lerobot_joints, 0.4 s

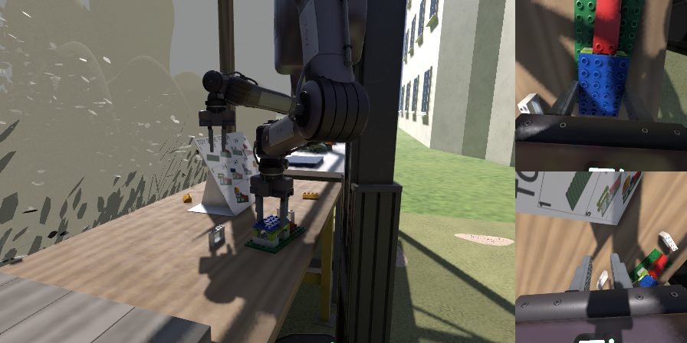R joints -13 26 -28 129 47 -111 69, 321 -189 980, 0 0 -100, -98 -19 0, 26. L joints -5 25 -70 105 -20 -78 -29, 146 1 805, 0 -1 -100, -86 50 0, 63. Torso joints 879. Base. Camera 147 837 1106, 4 -98 -19, -100 -4 -1
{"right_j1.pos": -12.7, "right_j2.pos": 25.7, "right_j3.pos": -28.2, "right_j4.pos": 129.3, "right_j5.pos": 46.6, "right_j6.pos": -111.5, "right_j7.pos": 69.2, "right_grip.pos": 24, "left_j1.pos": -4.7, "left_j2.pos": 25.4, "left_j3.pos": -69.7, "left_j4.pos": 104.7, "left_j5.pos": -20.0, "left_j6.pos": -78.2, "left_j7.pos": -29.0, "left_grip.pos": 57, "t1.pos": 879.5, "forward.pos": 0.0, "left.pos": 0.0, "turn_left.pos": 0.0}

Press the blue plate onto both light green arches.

{"right_j1.pos": -12.7, "right_j2.pos": 25.7, "right_j3.pos": -28.1, "right_j4.pos": 129.3, "right_j5.pos": 46.6, "right_j6.pos": -111.5, "right_j7.pos": 69.2, "right_grip.pos": 24, "left_j1.pos": -4.2, "left_j2.pos": 24.9, "left_j3.pos": -70.0, "left_j4.pos": 103.6, "left_j5.pos": -19.8, "left_j6.pos": -77.6, "left_j7.pos": -28.9, "left_grip.pos": 48, "t1.pos": 879.4, "forward.pos": 0.0, "left.pos": 0.0, "turn_left.pos": 0.0}
